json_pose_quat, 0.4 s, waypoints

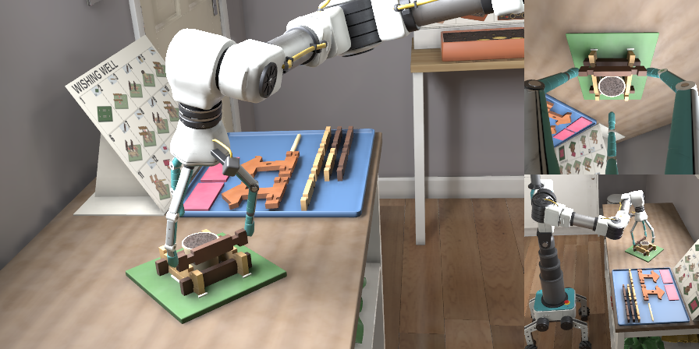R 638 -12 883, 18 -19 -97, 95 27 13, 129, tips 0 -74 199, 65 40 199, -53 31 201. Base. Camera 315 948 1383, 20 -90 -38, -98 -18 -10
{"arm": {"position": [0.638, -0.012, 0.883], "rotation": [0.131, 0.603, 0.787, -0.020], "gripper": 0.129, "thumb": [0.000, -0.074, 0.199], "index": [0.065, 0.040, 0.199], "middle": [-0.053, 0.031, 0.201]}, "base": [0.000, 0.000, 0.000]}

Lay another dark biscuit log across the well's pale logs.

{"arm": {"position": [0.637, -0.012, 0.871], "rotation": [0.117, 0.608, 0.785, -0.018], "gripper": 0.113, "thumb": [0.000, -0.064, 0.200], "index": [0.054, 0.027, 0.201]}}
